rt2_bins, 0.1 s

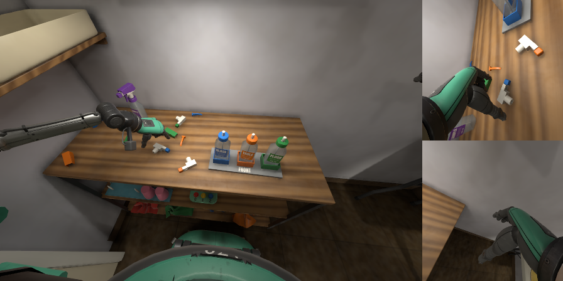R 490 -498 351, 0 0 -100, 99 -17 0, 96, tips 15 -12 123, 21 106 124, 4 106 125, -13 107 122, -28 104 102. L 472 285 75, 11 24 -96, -61 78 13, 65, tips 15 8 124, 14 -99 126, 6 -43 74, -10 -40 66, -22 -39 59. Base. Camera 127 9 545, 62 8 -78, 11 -99 -1

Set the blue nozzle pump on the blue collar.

0 128 128 128 128 128 128 0 128 128 128 128 128 128 128 128 128 128 128 128 128 128 128 129 128 128 120 133 158 84 128 128 128 128 128 128 128 128 128 128 128 128 128 128 128 128 128 128
